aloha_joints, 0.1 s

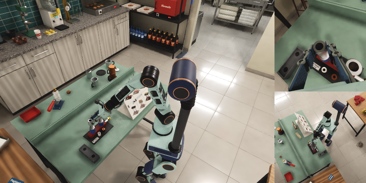R joints -43 16 -41 135 119 26 51, 541 117 170, 65 31 -69, 42 -91 0, 34. Torso joints 370. Base. Camera -18 810 1199, 22 -72 -66, -96 -30 1
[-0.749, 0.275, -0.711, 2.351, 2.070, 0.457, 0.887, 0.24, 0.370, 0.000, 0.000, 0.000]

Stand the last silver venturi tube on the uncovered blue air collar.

[-0.750, 0.299, -0.715, 2.355, 2.106, 0.479, 0.858, 0.00, 0.370, 0.000, 0.000, 0.000]
